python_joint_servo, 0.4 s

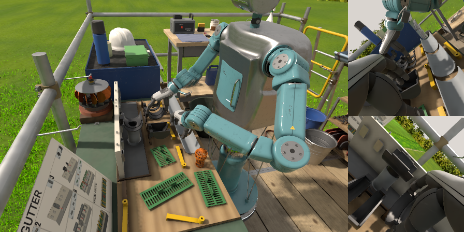R joints 29 20 -52 120 -9 -84 51, 468 -67 883, 24 2 -97, 97 8 25, 54, tips 16 0 125, 15 94 125, 6 45 62. L joints 36 51 -45 118 83 -53 -35, 400 117 904, 6 -25 -97, -23 94 -26, 63, tips 15 -7 125, 21 -86 125, 4 -86 125. Torso joints 313. Base. Camera 616 786 1456, -22 -79 -57, -97 25 4
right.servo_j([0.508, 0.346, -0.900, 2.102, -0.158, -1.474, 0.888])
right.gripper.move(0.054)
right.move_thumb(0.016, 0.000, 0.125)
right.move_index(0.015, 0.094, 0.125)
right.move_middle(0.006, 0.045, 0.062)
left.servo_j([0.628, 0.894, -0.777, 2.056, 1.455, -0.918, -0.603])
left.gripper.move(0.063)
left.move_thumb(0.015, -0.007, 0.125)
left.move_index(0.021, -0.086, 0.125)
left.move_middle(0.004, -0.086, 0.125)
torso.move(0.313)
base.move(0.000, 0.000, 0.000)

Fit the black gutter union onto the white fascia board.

right.servo_j([0.683, 0.364, -0.744, 2.019, 0.067, -1.492, 0.750])
right.gripper.move(0.039)
right.move_thumb(0.016, 0.018, 0.126)
right.move_index(0.016, 0.072, 0.126)
left.servo_j([0.626, 0.893, -0.777, 2.055, 1.454, -0.917, -0.605])
left.gripper.move(0.064)
